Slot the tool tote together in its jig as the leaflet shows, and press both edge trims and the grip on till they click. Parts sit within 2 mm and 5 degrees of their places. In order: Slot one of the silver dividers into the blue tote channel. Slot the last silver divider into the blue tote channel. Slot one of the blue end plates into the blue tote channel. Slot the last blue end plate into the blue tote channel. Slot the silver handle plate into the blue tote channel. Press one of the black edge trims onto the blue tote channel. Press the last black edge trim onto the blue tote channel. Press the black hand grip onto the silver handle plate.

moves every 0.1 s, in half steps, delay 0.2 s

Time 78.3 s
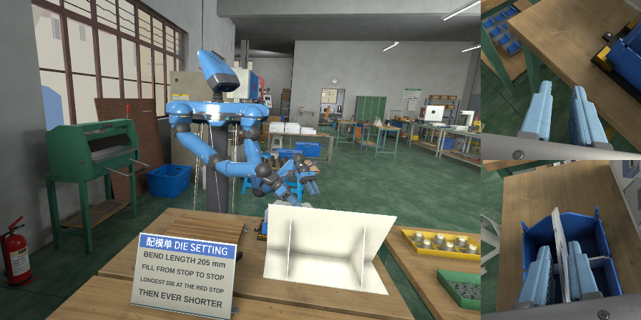C513 R572618542574566487482500402023e472585605 L606623597532568434410500456023e536640658

hold
hold
R499498502
hold
hold
hold
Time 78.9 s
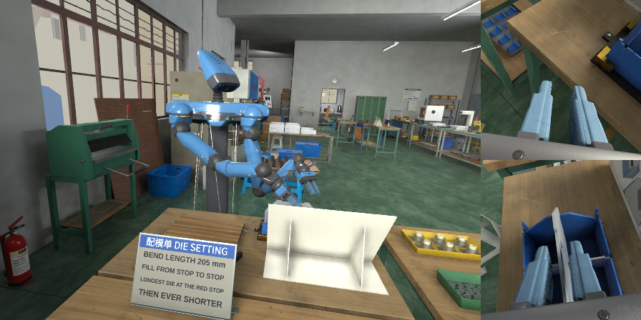C513 R572618542574566487482500402023e472585605 L606623597532568434410500456023e536640658

R496480501
R490458499500500500513
R474440496
R453434491
R427456480
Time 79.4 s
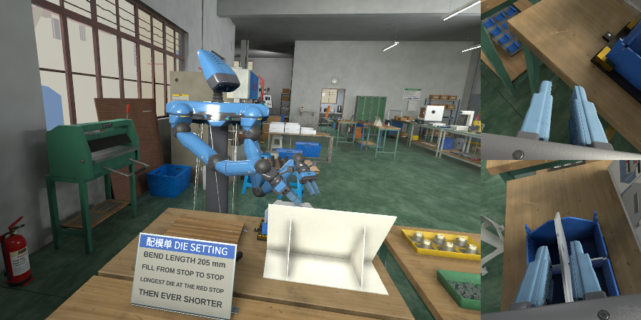C513 R571612542574566487483500402023e471585605 L606623597532568434410500456023e536640658

R407488469
R395512466
R395520466
R397522466500498500500
R399522467
